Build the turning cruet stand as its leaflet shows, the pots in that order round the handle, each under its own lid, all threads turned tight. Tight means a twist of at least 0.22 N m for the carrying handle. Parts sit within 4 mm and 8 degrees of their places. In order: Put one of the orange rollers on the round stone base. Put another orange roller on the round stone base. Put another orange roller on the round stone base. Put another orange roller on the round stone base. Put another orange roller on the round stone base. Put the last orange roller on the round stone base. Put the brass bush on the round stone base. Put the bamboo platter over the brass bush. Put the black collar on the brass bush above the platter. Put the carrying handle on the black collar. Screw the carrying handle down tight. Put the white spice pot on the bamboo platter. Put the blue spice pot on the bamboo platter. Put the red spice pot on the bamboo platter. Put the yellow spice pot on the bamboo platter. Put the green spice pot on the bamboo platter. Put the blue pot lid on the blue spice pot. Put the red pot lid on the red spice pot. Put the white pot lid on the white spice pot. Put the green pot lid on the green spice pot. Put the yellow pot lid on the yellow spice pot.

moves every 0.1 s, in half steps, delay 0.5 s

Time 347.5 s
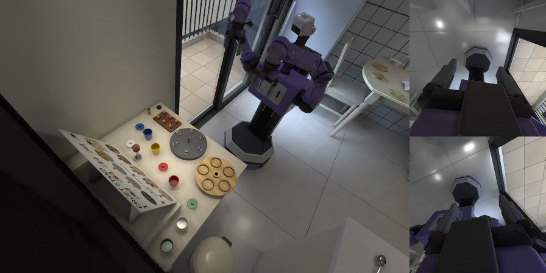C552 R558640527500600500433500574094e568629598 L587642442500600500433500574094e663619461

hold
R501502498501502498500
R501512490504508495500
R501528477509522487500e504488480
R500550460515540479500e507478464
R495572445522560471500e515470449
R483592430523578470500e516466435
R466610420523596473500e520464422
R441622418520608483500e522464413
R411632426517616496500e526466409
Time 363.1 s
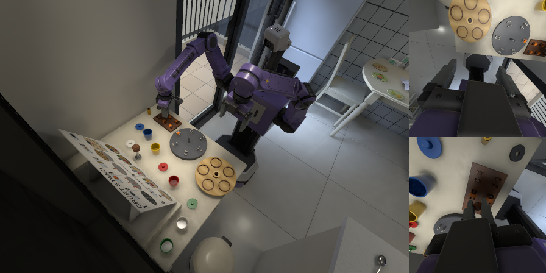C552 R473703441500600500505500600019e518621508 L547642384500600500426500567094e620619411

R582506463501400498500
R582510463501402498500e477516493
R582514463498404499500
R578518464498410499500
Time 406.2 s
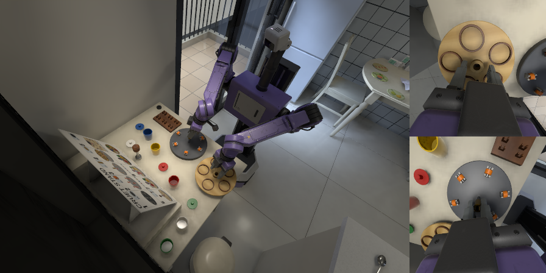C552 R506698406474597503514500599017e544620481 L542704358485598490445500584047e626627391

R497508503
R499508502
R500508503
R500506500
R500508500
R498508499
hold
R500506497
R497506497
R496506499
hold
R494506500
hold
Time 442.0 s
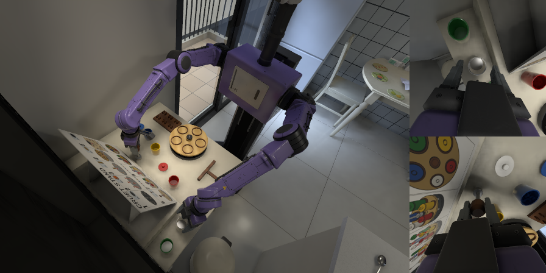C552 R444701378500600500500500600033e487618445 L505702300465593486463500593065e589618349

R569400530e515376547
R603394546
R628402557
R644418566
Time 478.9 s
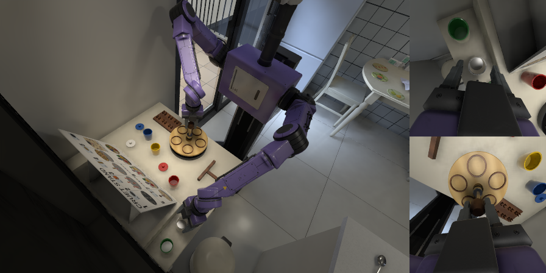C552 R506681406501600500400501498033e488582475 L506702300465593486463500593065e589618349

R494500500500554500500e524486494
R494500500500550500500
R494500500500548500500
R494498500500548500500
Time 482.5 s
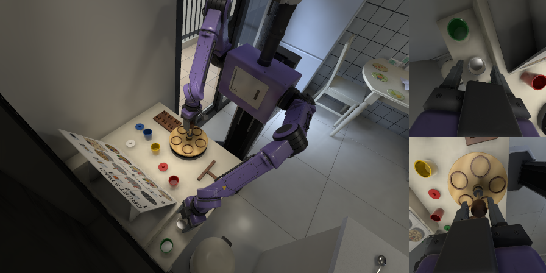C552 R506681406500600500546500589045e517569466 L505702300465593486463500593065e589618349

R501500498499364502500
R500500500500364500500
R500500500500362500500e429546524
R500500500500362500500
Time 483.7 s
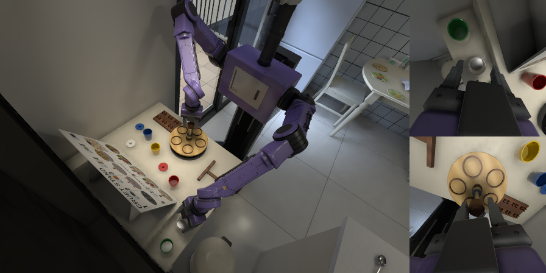C552 R505681406500600500400500495045e487583476 L505703300465593486463500593065e589618349

R500500503500500500460
R496500502500500500465
R494500500
R494500500500508500500e497502500
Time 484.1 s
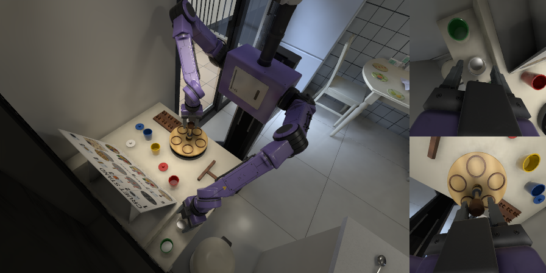C552 R506681406500600500401500489045e487583476 L505702300465593486463500593065e589618349

R494500500500542500500e511488496
R494500500500580500500
R494500500501614498500
R494500500501630498500e558456481
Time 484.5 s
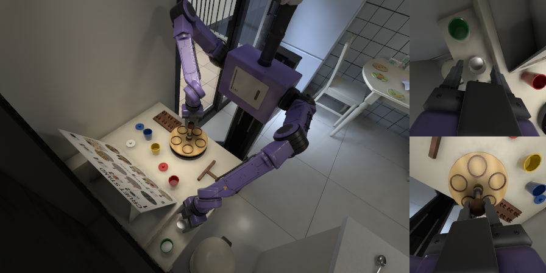C552 R506681406500600500401500488033e487583476 L506702300465593486463500593065e589618349

R494500500501636498500
R494500500501634498500
R494498500501612498500e555470482
R494498500500586500500
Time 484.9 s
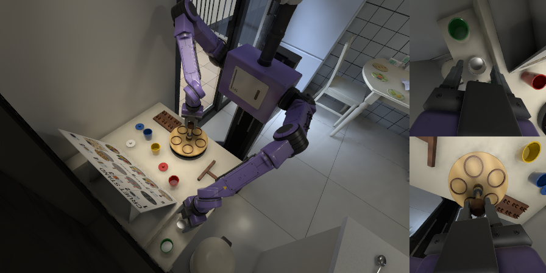C552 R506681406500600500402500520033e490580475 L506702300465593486463500593065e589618349

R494498500502566501500
R494498500502554501500
R494498500502550501500
R494498500502552501500e525492492
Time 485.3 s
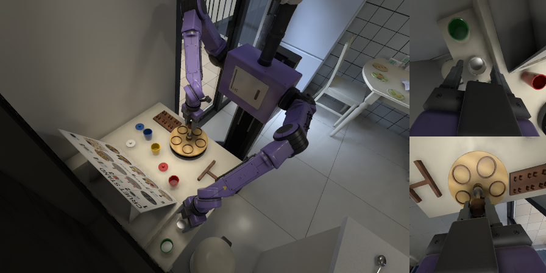C552 R506681406501600500437501577033e500574472 L506702300465593486463500593065e589618349

R494498500502574501500
R494498500502600501500
R494498500502622501500
R494498500502634501500
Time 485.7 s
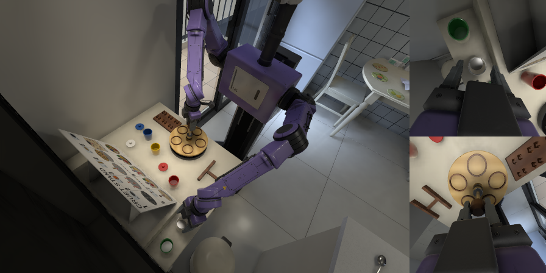C552 R506681406501600500464501593033e505572470 L505702300465593486463500593065e589618349

R494498500502638501500e573488473
R494498500502640501500
R494498500502640501500
R494498500503632500512
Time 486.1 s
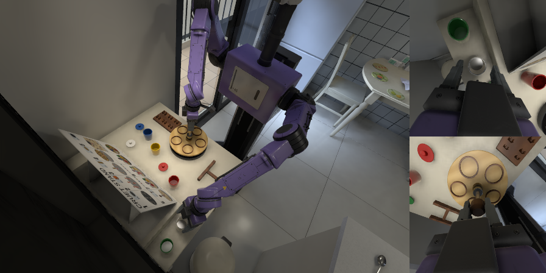C552 R506681406501600500509500600033e512570468 L505702300465593486463500593065e589618349

R494498500504598501500
R494498500503560503500
R499500502502526501500
R499500502500502500500
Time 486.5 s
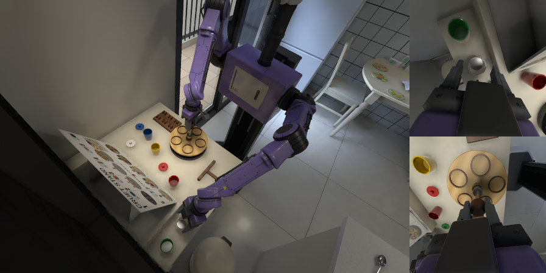C552 R506681406501600499573500569033e523568465 L505702300465593486463500593065e589618349

R500500503500462500500
R499500502500420500500e454498516
R500500500500388500500
R500500500500372500500
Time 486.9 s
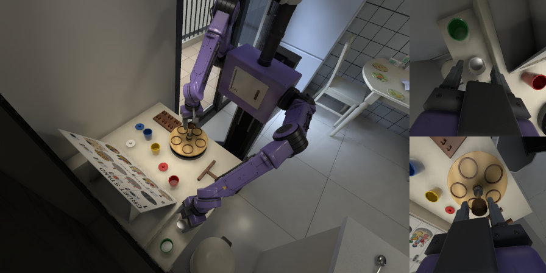C552 R506681406501600500595500533045e530568462 L505703300465593486463500593065e589618349

R500500500499366502500
R500500500499364502500e426510528
R500500500497364500500
R500500500498364499500
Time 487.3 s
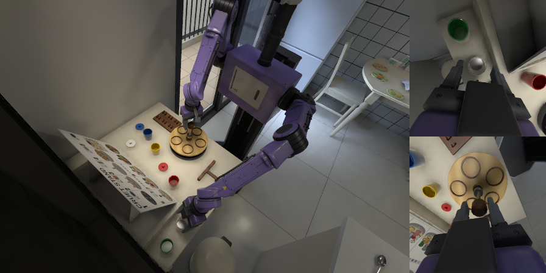C552 R506681406501600500580499560045e525568464 L505702300465593486463500593065e589618349

R498500499500364500500
R500500500500364500500e425528525
R500500500499364502500
R500498500499364502500
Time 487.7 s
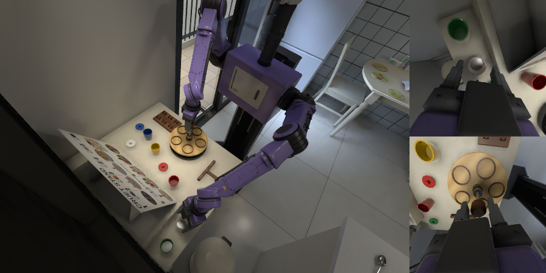C552 R506681406500600500521500598045e514569467 L505702300465593486463500593065e589618349

R500500500499362502500e427542524
R500500500500362500500
R500500500500364500500
R498500499500372500500
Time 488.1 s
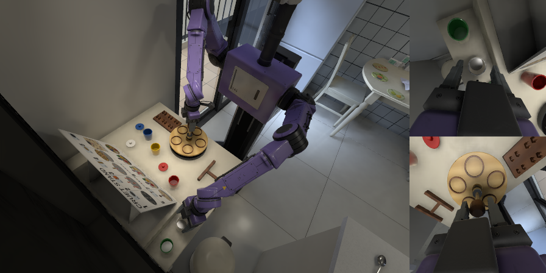C552 R506681406501600500450500587045e502573471 L505703300465593486463500593065e589618349

R498500499500404500500e456536515
hold
hold
hold
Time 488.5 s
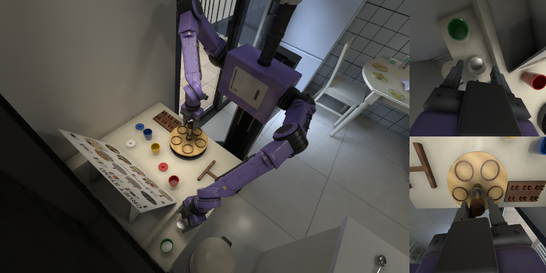C552 R506681406501600500405501531045e491579475 L505702300465593486463500593065e589618349

hold
hold
R500500500500500500460
R500500500500500500460
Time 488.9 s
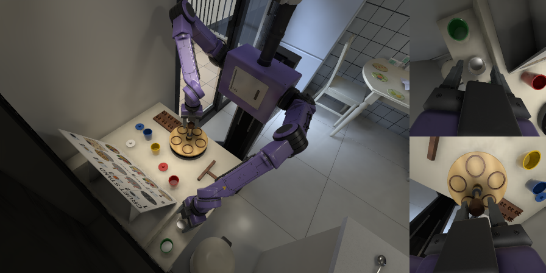C552 R506681406501600500401501490045e486584476 L505702300465593486463500593065e589618349

R500500500500500500460
R494500500500500500490
R494500500500508500490
R494500500500540500490
R494500500500580500500
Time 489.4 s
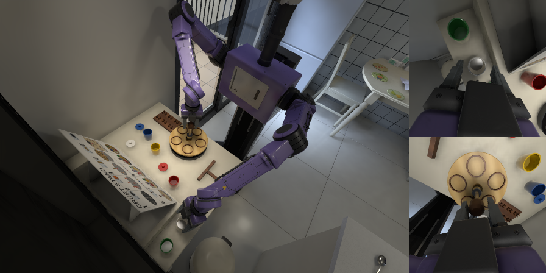C552 R506681406501600500401501489034e486584476 L505702300465593486463500593065e589618349

R494500500500612500500e549460486
R494500500500630500500
R494500500500636500500
R494500500500638500500e569460478
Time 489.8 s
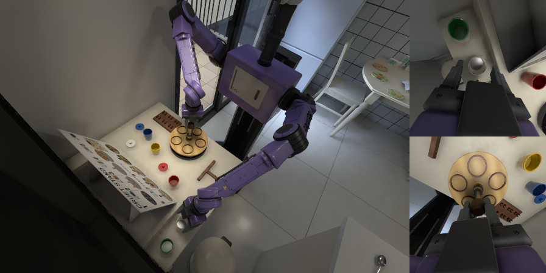C552 R506681406500600500400500490033e487583476 L506702300465593486463500593065e589618349

R494498500502640501500
R494498500503636500500
R494498500502614501500
R494498500502586501500e546482484
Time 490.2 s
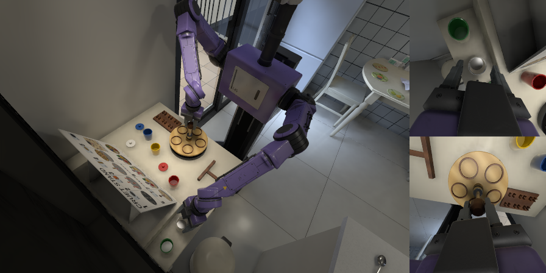C552 R506681406501600500410501544033e495577474 L506702300465593486463500593065e589618349

R494498500502564501500
R494498500502554501500
R494498500502550501500
R494498500502552501500
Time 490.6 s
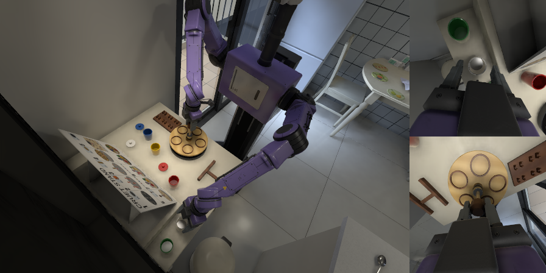C552 R506681406501600500462501592033e506572470 L505702300465593486463500593065e589618349

R494498500502574501500
R494498500502600501500
R494498500502622501500e565490477
R494498500502628501500
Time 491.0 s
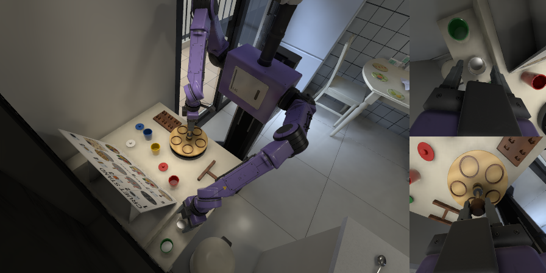C552 R506681406501600499497501600033e510570469 L505702300465593486463500593065e589618349

R494498500503610503500
R494498500503586503500
R494498500502564501500
R494498500502554501500
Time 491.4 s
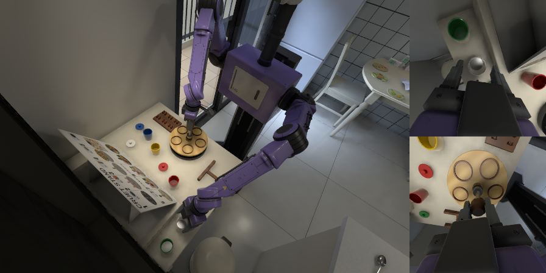C552 R506681406501600499536500593033e518568466 L505702300465593486463500593065e589618349

R494498500502550501500
R494498500502546501512
R494498500502534501500
hold
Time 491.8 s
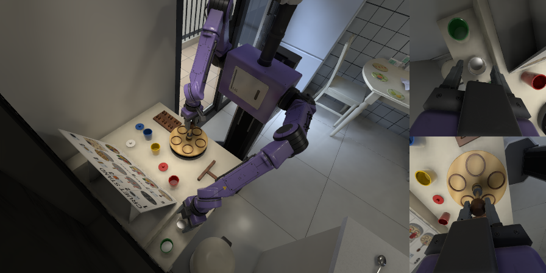C552 R506681406501600499580500560033e525568464 L506702300465593486463500593065e589618349

R499500502
R502500501500496500500
R502500501500460500500
R500500500500420500500
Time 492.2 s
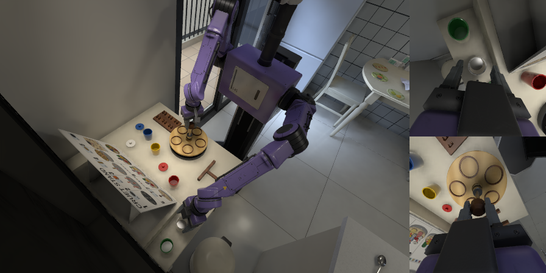C552 R506681406500600499593500537045e529568462 L505702300465593486463500593065e589618349

R499500502500388500500e436500522
R500500500500372500500
R500500500500366500500
R500500500500364500500
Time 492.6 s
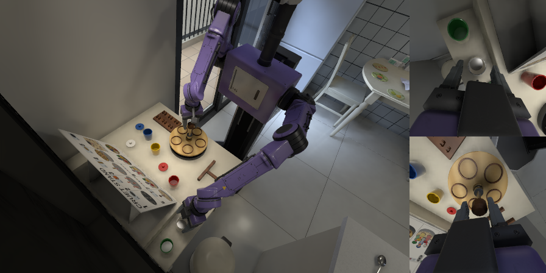C552 R506681406500600499594500533045e529568462 L505702300465593486463500593065e589618349

R500498500500364500500e423516528
R500500500500364500500
R498500499497364500500
R497500500497364500500
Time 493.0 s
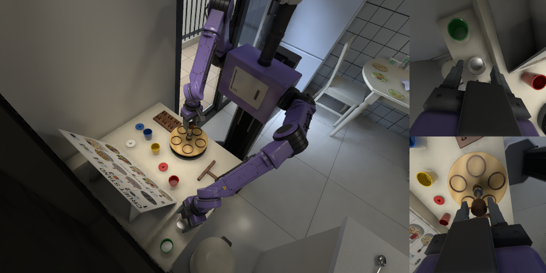C552 R506681406501600500562500579045e520568465 L505702300465593486463500593065e589618349

R500500500498362499500e423532528
R500500500500362500500
R500500500499364502500e425542525
R498500499499364502500
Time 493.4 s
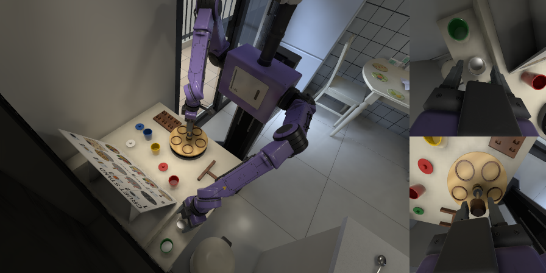C552 R506681406500600500494500600045e508571469 L505703300465593486463500593065e589618349

R500500500499364502500
R500498500500370500500e441548520
R500498500500404500500
R499500502500444500500
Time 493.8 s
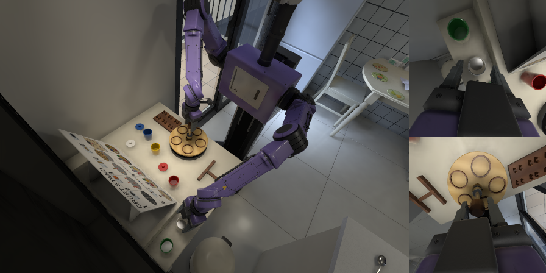C552 R506681406501600500428501569045e497576473 L505702300465593486463500593065e589618349

hold
R500500500
hold
hold
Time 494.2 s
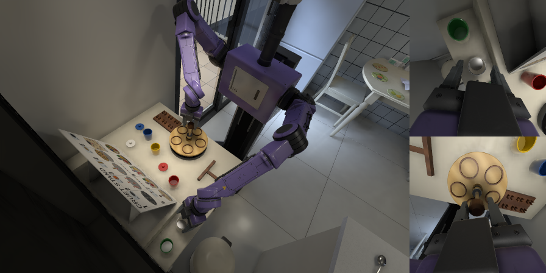C552 R506681406501600500400501505045e487583476 L505702300465593486463500593065e589618349

R500500500500500500460
R500500500500500500460
R500500500500500500460
R494500500500500500490
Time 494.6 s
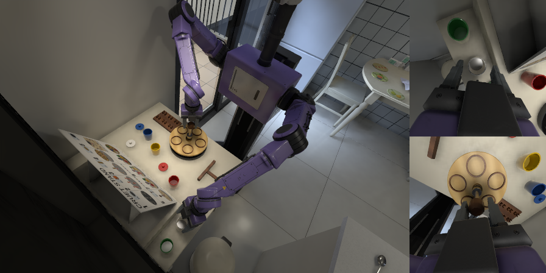C552 R506681406501600500401501489045e486584476 L505702300465593486463500593065e589618349

R494500500500508500490
R494500500500542500490
R494500500500580500500e532470491
R494500500500612500500
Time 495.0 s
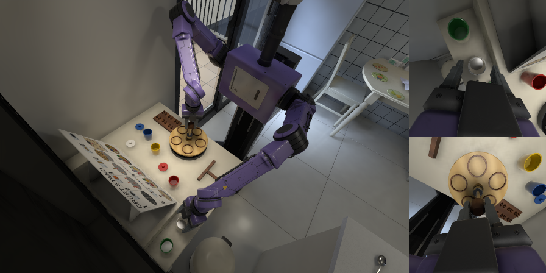C552 R506681406501600500401501489033e486584476 L506702300465593486463500593065e589618349

R494500500500630500500
R494500500500636500500e565456480
R494500500501634498500
R494500500503612500500
R494500500502586501500
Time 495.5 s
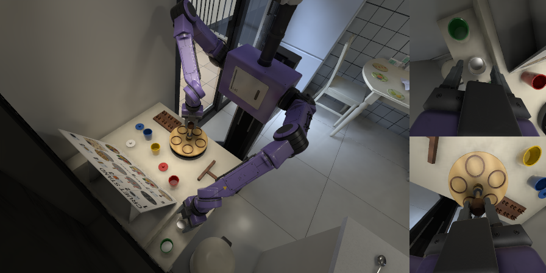C552 R506681406501600500401501512033e490581475 L506702300465593486463500593065e589618349

R494500500502564501500
R494500500502554501500
R494500500502550501500e525490492
R494500500502552501500
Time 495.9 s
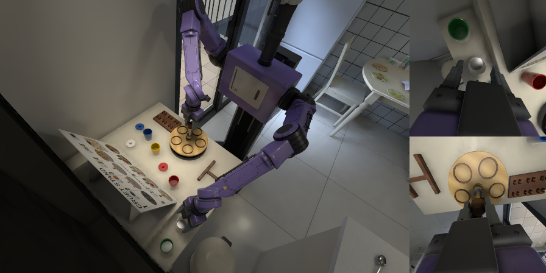C552 R506681406501600499431501573033e499574472 L506702300465593486463500593065e589618349

R494500500502574501500
R494500500502600501500
R494500500502622501500e568482477
R494500500502634501500
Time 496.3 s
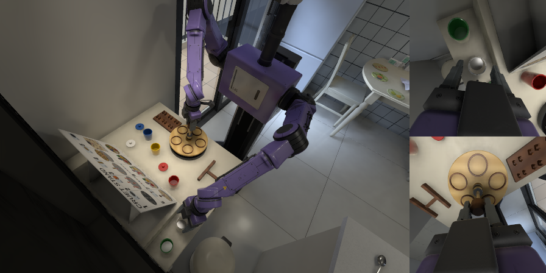C552 R506681406501600500461501592033e505572470 L506702300465593486463500593065e589618349

R494500500502638501500
R494498500502634501500
R494498500502612501500
R494498500503586503500
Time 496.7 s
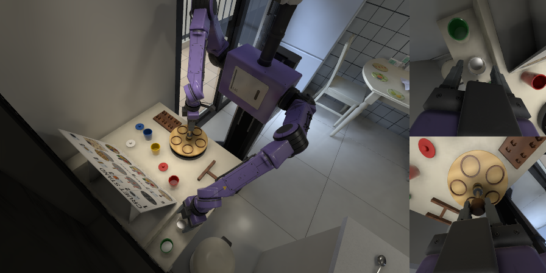C552 R506681406501600499500501600033e512570468 L505702300465593486463500593065e589618349

R494498500503564503500
R494498500503554500500e526500488
R494498500502550501500
R494498500502546501512
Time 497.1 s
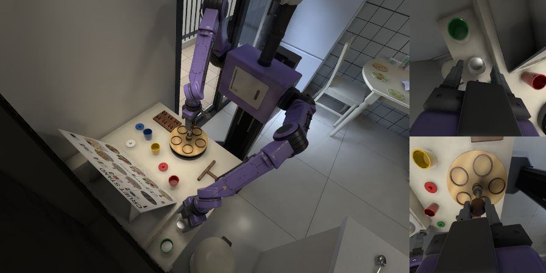C552 R506681406501600499565500576033e522568465 L505702300465593486463500593065e589618349

R494498500502534501500
hold
hold
R502500501500496500500
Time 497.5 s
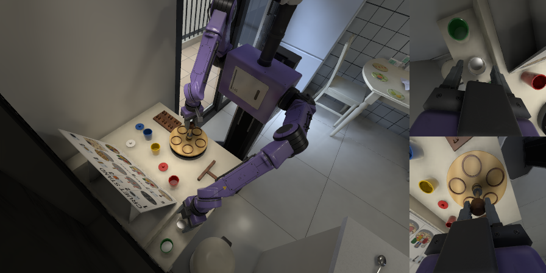C552 R506681406501600499588500548033e528568463 L506702300465593486463500593065e589618349

R502500501500460500500
R500500503500420500500e454498516
R499500502500388500500
R500500500500372500500
